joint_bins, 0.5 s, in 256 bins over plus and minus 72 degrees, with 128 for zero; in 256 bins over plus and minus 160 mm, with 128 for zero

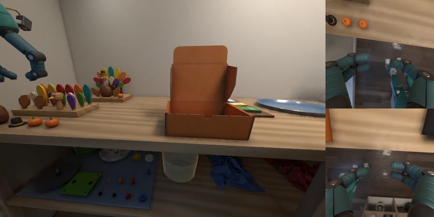R joints 132 111 -120 110 -78 78 -71, 387 -467 1059, 18 1 -98, 2 -100 -1, 42, tips 0 -30 130, 12 29 130, -12 29 130. L joints 122 87 -106 111 -75 74 -47, 453 320 1068, 18 0 -98, 0 -100 0, 42, tips 0 30 129, 12 -29 130, -12 -29 130. Torso joints 480. Base. Head 0 17. Camera 201 1 1080, 96 0 -29, 0 -100 0

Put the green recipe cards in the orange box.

128 128 128 128 128 128 128 86 128 128 128 128 128 128 128 128 128 128 128 128 127 129 128 127 86 128 128 128 128 128 128 128 128 128 128 161 74 150 128 128
